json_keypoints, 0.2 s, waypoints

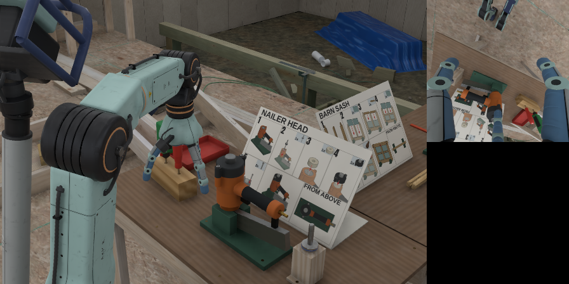R 301 168 352, 0 0 -100, 0 100 0, 142, tips 0 -82 147, 71 41 147, -71 41 147. Base. Camera -253 -663 971, 54 69 -48, 79 -62 -1
{"arm": {"points": [301.0, 168.0, 472.2, 301.1, 87.0, 352.2, 301.1, 249.1, 352.3], "thumb": [0.0, -81.8, 146.7], "index": [70.7, 40.7, 146.7], "middle": [-70.7, 40.7, 146.7]}, "base": [0.0, 0.0, 0.000]}

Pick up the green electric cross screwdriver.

{"arm": {"points": [301.7, 168.7, 472.0, 301.8, 87.7, 352.0, 301.7, 249.8, 352.1]}, "base": [18.6, 34.3, 0.000]}
